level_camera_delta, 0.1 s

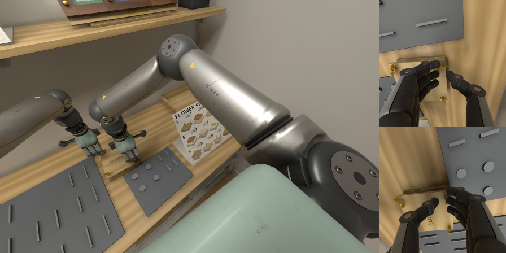R -276 596 339, 0 100 1, 53 1 -85, 13, tips 0 -17 145, 23 15 147, 0 14 146, -23 15 147. L -452 595 365, 0 100 1, -44 -1 90, 12, tips 0 16 145, 23 -14 146, 0 -14 146, -23 -14 146. Base. Head -34 49. Camera 692, 0 75 66, 100 0 0

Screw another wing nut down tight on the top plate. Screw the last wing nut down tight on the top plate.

R502499498500446500499t500500500i500500500m500501500r500500500 L501500502500446500501t500499500i500501500m500500500r500500500 B500500500 E501500
